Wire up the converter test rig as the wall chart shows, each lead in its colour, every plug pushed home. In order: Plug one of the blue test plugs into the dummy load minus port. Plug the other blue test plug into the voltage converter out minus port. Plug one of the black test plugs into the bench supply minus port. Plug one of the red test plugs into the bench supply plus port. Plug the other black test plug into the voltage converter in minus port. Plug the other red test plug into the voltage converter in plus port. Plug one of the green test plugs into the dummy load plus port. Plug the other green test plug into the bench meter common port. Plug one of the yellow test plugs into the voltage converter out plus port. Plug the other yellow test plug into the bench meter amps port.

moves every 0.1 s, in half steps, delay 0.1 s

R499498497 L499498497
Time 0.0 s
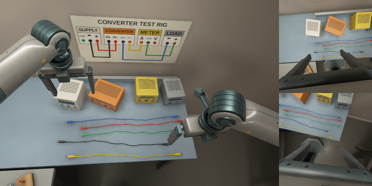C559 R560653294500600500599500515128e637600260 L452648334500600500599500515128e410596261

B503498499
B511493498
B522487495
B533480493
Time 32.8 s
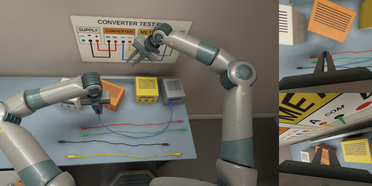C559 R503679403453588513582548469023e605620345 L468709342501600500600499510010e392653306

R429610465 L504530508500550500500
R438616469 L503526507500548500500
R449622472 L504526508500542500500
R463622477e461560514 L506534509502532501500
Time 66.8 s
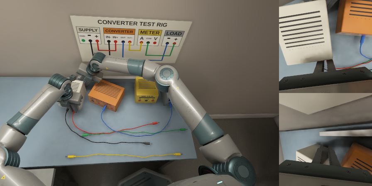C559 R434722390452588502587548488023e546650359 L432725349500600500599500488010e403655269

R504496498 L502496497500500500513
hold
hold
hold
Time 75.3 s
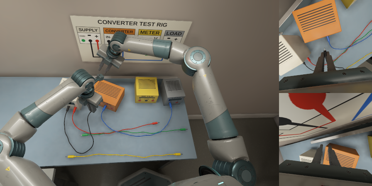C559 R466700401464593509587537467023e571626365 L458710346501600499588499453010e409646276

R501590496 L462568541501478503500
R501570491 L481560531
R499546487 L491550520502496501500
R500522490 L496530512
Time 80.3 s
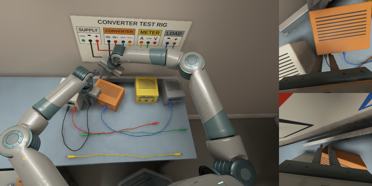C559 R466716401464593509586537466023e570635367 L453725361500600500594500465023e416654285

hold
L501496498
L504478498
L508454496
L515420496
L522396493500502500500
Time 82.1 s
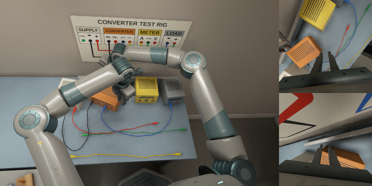C559 R467712400464593509586537466023e571634367 L500695351500600500565500424023e432637297

R518400488 L623498471500536500500
R526412484 L623498471500538500500
R534440480 L623500471501536498500
R538462480 L623502471499536497500
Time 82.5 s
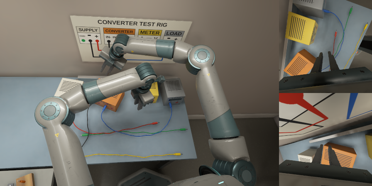C559 R470697399463593510586538466023e574624366 L521695346499600500547501412023e445636305

R529482483 L620512471499536497500e584506534
L614526472498536499500
R503496495 L596550474500534500500
L575570479500528500500
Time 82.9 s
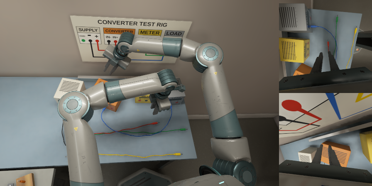C559 R474694397463593509586538466023e580621366 L541698342500600500527500404023e460637311

L550592484501518498500
L531604490
L517594493
L509572497
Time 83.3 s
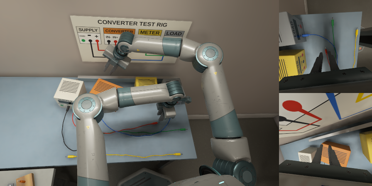C559 R474693397463593509586537466023e580621366 L550714340500600500517500401023e469645315

L505540496
hold
hold
hold
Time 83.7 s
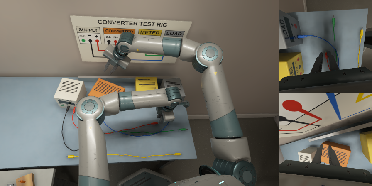C559 R474693397463593509586537466023e580621366 L551721339500600500517500401023e470652315

L498498499
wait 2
L497498498
hold
L497498498
hold
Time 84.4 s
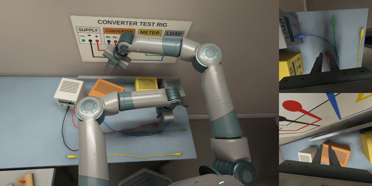C559 R474693397463593509586537466023e580621366 L551721340500600500517500401023e469652315

hold
L491510496500498500500
L480522494500496500500
L471540492500494500500
L470548491500492500500
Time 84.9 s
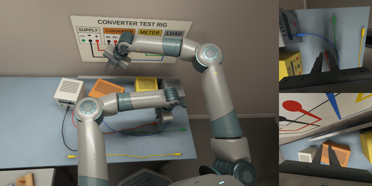C559 R474693397463593509586537466023e580621366 L549724339500600500518500402023e468653315

L479550492e482528495
L489540495
L495524497
hold
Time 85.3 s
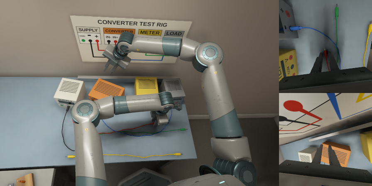C559 R474693397463593509586537466023e580620366 L545732339500600500521500402023e465657314

hold
hold
L499498497500500500477
R499498497
hold
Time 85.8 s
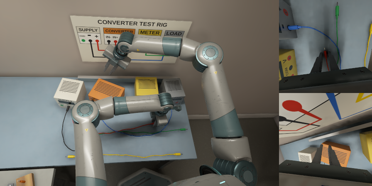C559 R474694397463593509586537466023e580620366 L545733339500600500521500402023e465658314

hold
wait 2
L493480500502498501500
L483458500502494501500
L466430500500484500500
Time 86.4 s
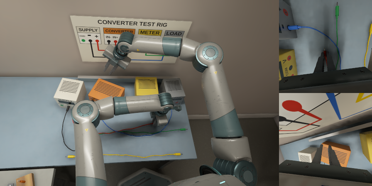C559 R474694397463593509586537466023e580620366 L545732338500600500521500402010e465658314

L451414500500474500500
L433406502500468500500
L419410505500464500500
L404424504500464500500
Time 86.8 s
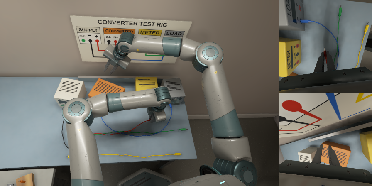C559 R474694397463593509586537466023e580620366 L538719339500600500534500406010e458650312

L395440505498464499500
L386458506499464502500e414472455
L381474507499464502500
L379486509499464502500
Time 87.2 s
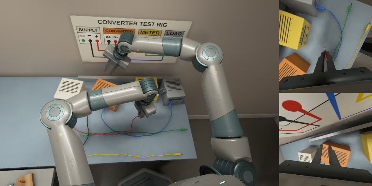C559 R474694397463593509586537466023e580620366 L521708340500600500553500415010e444644305

L378494508500464500500
L377496509500464500500
L377498509502464501500
L377498509500464500500
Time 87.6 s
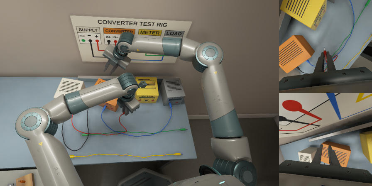C559 R474694397463593509586537466023e580620366 L500707342500600500570500428010e429643296

R501500498 L377500509500464500500
R504512505 L378508511500464500500e441508445
R505530511 L383518514501464503500e451510451
R506562509 L394540519501464503500e461522461
